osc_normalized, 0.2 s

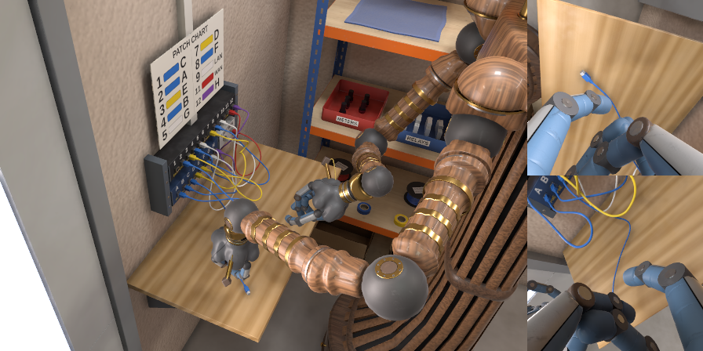R 467 243 238, 74 2 -68, -68 7 -73, 0, tips 0 17 153, 27 0 179, 0 -25 110, -27 0 179. L 584 440 169, 17 -20 -96, 57 82 -7, 0, tips 0 -33 116, 20 1 179, -1 8 148, -20 0 179. Base. Camera 266 1226 1254, 22 -72 -66, -94 -34 5

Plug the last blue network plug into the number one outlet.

[0.000, 0.000, 0.000, 0.000, 0.000, 0.000, 1.00, 0.000, 0.000, 0.000, 0.000, 0.000, 0.000, 0.000, 0.000, 0.000, 0.000, 0.000, 0.000, -0.057, 0.000, -0.056, 0.100, 0.090, 0.126, 1.00, 0.000, -0.001, 0.008, 0.000, 0.000, 0.000, 0.000, 0.000, 0.000, 0.000, 0.000, 0.000, 0.000, 0.000, 0.000]
